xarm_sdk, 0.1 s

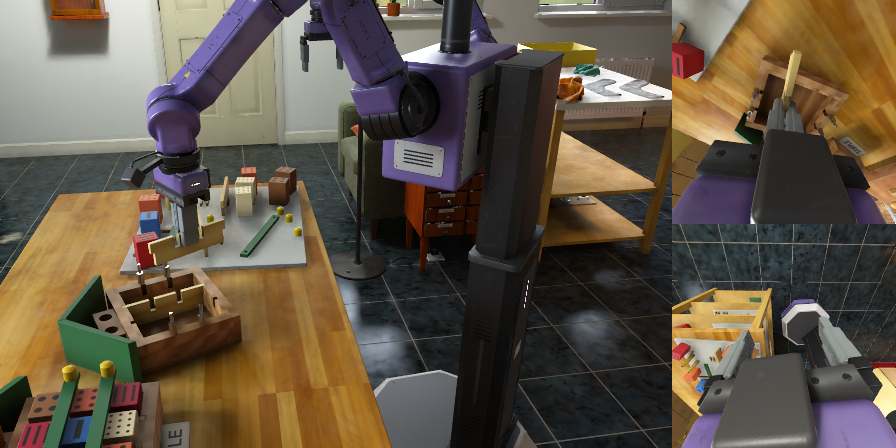R 529 -244 278, 0 0 -100, -62 -79 0, 94. L 282 581 146, 0 0 -100, -96 28 0, 7. Base. Camera -406 1239 596, 47 -78 -42, -86 -52 0
right.set_servo_cartesian([529.1, -244.1, 278.3, -179.9, 0.1, -38.2])
right.set_gripper_position(850)
left.set_servo_cartesian([282.5, 580.8, 145.9, -179.9, -0.2, -106.6])
left.set_gripper_position(59)
base.move(0.0, 0.0, 0.0)

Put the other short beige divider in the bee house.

right.set_servo_cartesian([529.4, -244.6, 278.2, -179.9, 0.1, -38.2])
left.set_servo_cartesian([258.0, 635.6, 141.6, -180.2, 0.2, -114.5])
left.set_gripper_position(58)
